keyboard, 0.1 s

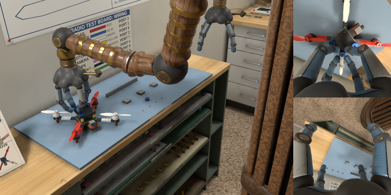R 324 537 1478, 0 100 0, -83 0 -55, 195, tips 0 -110 179, 109 0 179, 0 109 179, -109 0 179. L -306 642 1087, 1 100 1, 66 0 -75, 28, tips 0 24 179, 24 0 179, 0 -23 179, -23 0 179. Base. Camera 1598, -2 49 87, 100 3 0

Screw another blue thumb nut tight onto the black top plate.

L> q11
